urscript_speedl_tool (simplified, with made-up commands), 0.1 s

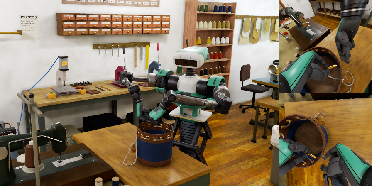R 92 642 1793, 87 47 -13, -49 86 -14, 9, tips 15 30 125, 15 64 125, 6 44 74, -10 40 66, -21 39 60. L 114 647 1718, 13 93 34, 96 -21 21, 0, tips 15 -38 124, 16 -57 126, 6 -45 63, -10 -43 56, -22 -42 50. Base. Camera 1708, 0 25 97, 100 -2 0

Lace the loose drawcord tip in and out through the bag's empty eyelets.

right: speedl(in_tool([-0.021, 0.050, 0.048, 0.00, 0.29, 0.34]), a=5)
right: rq_move(232)
right: set_thumb([0.000, 0.000, 0.000])
right: set_index([0.000, 0.000, 0.000])
right: set_middle([0.000, 0.000, 0.000])
right: set_ring([0.000, 0.000, 0.000])
right: set_little([0.000, 0.000, 0.000])
left: speedl(in_tool([-0.020, -0.014, 0.055, -0.12, 0.04, 0.50]), a=5)
left: rq_move(254)
left: set_thumb([0.000, 0.000, 0.000])
left: set_index([0.000, 0.000, 0.000])
left: set_middle([0.000, 0.000, 0.000])
left: set_ring([0.000, 0.000, 0.000])
left: set_little([0.000, 0.000, 0.000])
set_base([0.000, 0.000, 0.00])
